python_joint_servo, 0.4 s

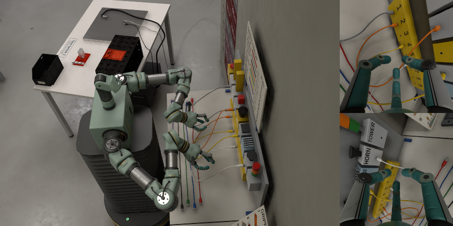R joints 84 51 -69 139 105 -141 -35, 501 -265 1080, 71 -20 -68, -65 20 -73, 28, tips 0 -22 147, 19 11 147, -19 11 146. L joints 84 14 -93 125 107 -157 5, 502 50 983, 72 19 -66, 64 18 75, 28, tips 0 22 147, 19 -12 146, -19 -11 147. Torso joints 364. Base. Camera 447 -1100 2553, -7 62 -78, 99 -2 -11
right.servo_j([1.462, 0.894, -1.200, 2.426, 1.840, -2.466, -0.612])
right.gripper.move(0.028)
right.move_thumb(0.000, -0.022, 0.147)
right.move_index(0.019, 0.011, 0.147)
right.move_middle(-0.019, 0.011, 0.146)
left.servo_j([1.459, 0.245, -1.625, 2.188, 1.874, -2.737, 0.079])
left.gripper.move(0.028)
left.move_thumb(0.000, 0.022, 0.147)
left.move_index(0.019, -0.012, 0.146)
left.move_middle(-0.019, -0.011, 0.147)
torso.move(0.364)
base.move(0.000, 0.000, 0.000)

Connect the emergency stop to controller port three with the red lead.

right.servo_j([1.709, 0.885, -1.591, 2.444, 2.006, -2.554, -0.123])
right.move_index(0.019, 0.012, 0.147)
left.servo_j([1.785, 0.289, -1.923, 2.275, 1.999, -2.408, 0.304])
left.gripper.move(0.029)
left.move_index(0.020, -0.011, 0.147)
torso.move(0.363)
